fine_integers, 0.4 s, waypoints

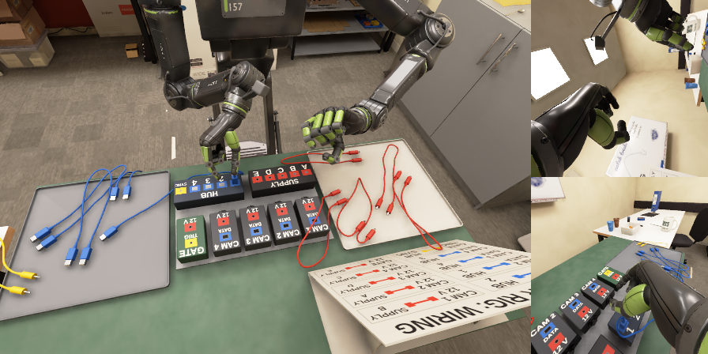R 442 -127 141, 63 8 -78, 27 -96 12, 13, tips 15 27 124, 15 66 125, 6 44 74, -10 40 66, -21 39 59. L 513 56 253, 85 -51 -10, 35 71 -61, 14, tips 17 -27 107, 17 -67 108, 6 -43 75, -10 -40 66, -22 -39 60. Base. Camera 791 -128 625, -54 15 -82, 20 98 5
44162,-12725,14098,29054,4586,10451,1287,1503,2727,12443,1531,6639,12537,650,4387,7365,-987,4035,6618,-2150,3867,5928,51282,5603,25307,-1032,17502,-8884,1357,1716,-2669,10661,1723,-6716,10757,607,-4335,7455,-994,-4017,6609,-2167,-3889,5965,0,0,0

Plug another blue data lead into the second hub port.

49492,-18640,13335,29129,11003,8207,1274,1521,2734,12444,1526,6600,12529,645,4396,7384,-989,4041,6633,-2103,3884,5905,51283,5609,25302,-1042,17495,-8899,1373,1717,-2650,10671,1668,-6683,10761,604,-4338,7468,-999,-4022,6641,-2147,-3894,5972,-1,5,-1
